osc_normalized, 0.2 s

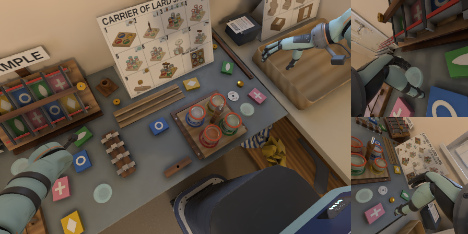R 422 -303 211, 0 0 -100, 82 58 0, 68, tips 12 -1 105, 18 79 106, 3 79 105. L 540 473 17, 0 0 -100, -64 -77 0, 72, tips 13 3 105, 18 -82 106, 3 -81 105. Base. Camera 255 210 656, 33 -25 -91, -51 -86 6

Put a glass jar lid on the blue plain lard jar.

[0.000, 0.000, 0.000, 0.000, 0.000, 0.000, -0.69, 0.000, 0.000, 0.000, 0.000, 0.000, 0.000, 0.000, 0.000, 0.000, 0.001, -0.003, -0.004, 0.000, 0.000, 0.000, -0.73, 0.000, -0.013, 0.000, 0.000, 0.012, 0.000, 0.000, 0.016, 0.000, 0.000, 0.000, 0.000]
